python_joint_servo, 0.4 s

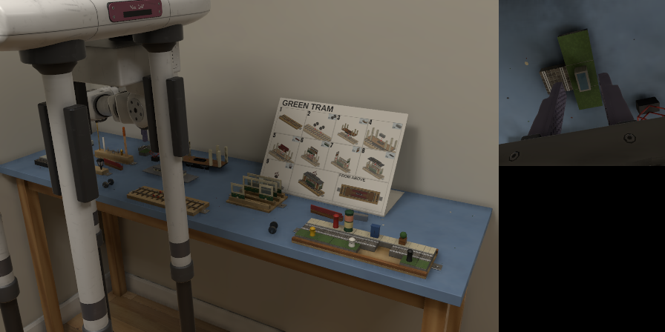R joints -79 80 86 69 -79 -91 10, 688 444 51, 0 0 -100, 2 -100 0, 38. Torso joints 680. Base. Camera -696 -858 655, 79 49 -36, 52 -86 -2
arm.servo_j([-1.380, 1.394, 1.494, 1.196, -1.379, -1.581, 0.167])
arm.gripper.move(0.038)
torso.move(0.680)
base.move(0.000, 0.000, 0.000)

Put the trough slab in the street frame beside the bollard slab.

arm.servo_j([-1.374, 1.360, 1.505, 1.176, -1.356, -1.555, 0.179])
arm.gripper.move(0.028)
